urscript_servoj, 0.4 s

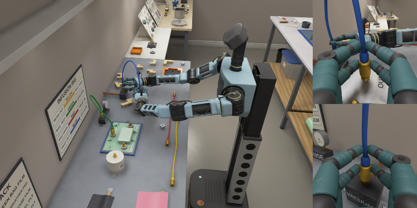R joints 42 23 -24 45 138 -31 -19, 753 -244 1005, 88 48 2, 48 -88 3, 3, tips 19 -9 132, 19 10 131, -19 16 130, -19 -14 130. L joints 80 9 -114 51 -139 -43 -45, 610 -123 1050, 22 -97 0, -97 -22 -8, 2, tips 18 7 131, 19 -12 132, -19 -15 131, -19 15 130. Torso joints 748. Base. Camera 318 1348 1986, 10 -81 -57, -99 -13 0
servoj([0.7365, 0.3942, -0.4103, 0.7804, 2.4067, -0.5370, -0.3329]) # right
rq_move(249) # right
set_thumb([0.019, -0.009, 0.132]) # right
set_index([0.019, 0.010, 0.131]) # right
set_middle([-0.019, 0.016, 0.130]) # right
set_ring([-0.019, -0.014, 0.130]) # right
servoj([1.4018, 0.1635, -1.9929, 0.8982, -2.4275, -0.7447, -0.7833]) # left
rq_move(250) # left
set_thumb([0.018, 0.007, 0.131]) # left
set_index([0.019, -0.012, 0.132]) # left
set_middle([-0.019, -0.015, 0.131]) # left
set_ring([-0.019, 0.015, 0.130]) # left
set_torso([0.748])
set_base([0.000, 0.000, 0.0000])

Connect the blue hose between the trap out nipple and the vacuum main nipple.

servoj([0.7813, 0.3364, -0.3774, 0.6241, 2.4108, -0.6030, -0.4149]) # right
rq_move(255) # right
set_thumb([0.019, 0.032, 0.096]) # right
set_index([0.019, -0.041, 0.074]) # right
set_middle([-0.019, -0.035, 0.080]) # right
set_ring([-0.019, 0.035, 0.081]) # right
servoj([1.3582, 0.1105, -2.0146, 0.7899, -2.4398, -0.7882, -0.7592]) # left
rq_move(255) # left
set_thumb([0.018, -0.034, 0.096]) # left
set_index([0.019, 0.040, 0.074]) # left
set_middle([-0.019, 0.035, 0.079]) # left
set_ring([-0.019, -0.036, 0.080]) # left
set_torso([0.746])
set_base([0.000, 0.000, -0.0001])
